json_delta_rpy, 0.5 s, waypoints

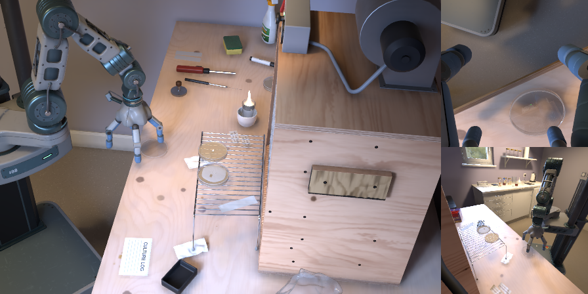R 247 361 41, -2 -1 -100, 46 89 -2, 144, tips 0 -81 158, 82 0 158, 0 82 158, -82 0 158. Camera 1534 -392 1302, -57 49 -66, 63 77 3

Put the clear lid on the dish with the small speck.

{"arm": {"position": {"x": -7.9, "y": 12.9, "z": 0.8}, "grip": 0.90, "thumb": {"thumb_x": 0.0, "thumb_y": 0.4, "thumb_z": -0.1}, "index": {"index_x": 0.0, "index_y": 0.0, "index_z": -0.8}, "middle": {"middle_x": 0.0, "middle_y": 0.0, "middle_z": -0.8}, "ring": {"ring_x": 0.0, "ring_y": 0.0, "ring_z": -0.8}}}
